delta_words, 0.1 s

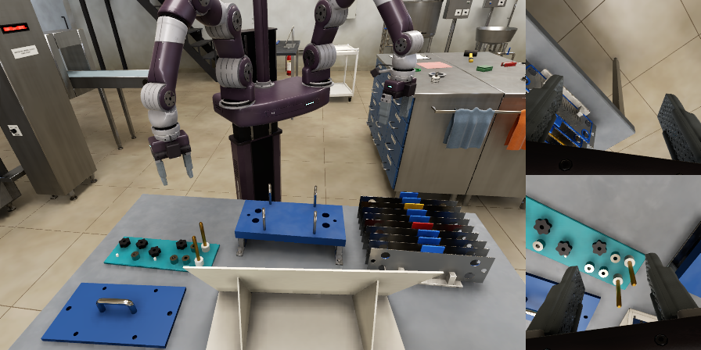R -260 424 706, 0 100 0, 88 0 48, 61. L 418 366 939, 0 100 0, 84 0 54, 94. Base. Camera 651, -2 52 85, 100 4 0

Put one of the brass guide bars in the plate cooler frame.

R right 36 down 10 near 34 tipnear 1 cw 15 close 21 L right 0 tipaway 0 B500500500
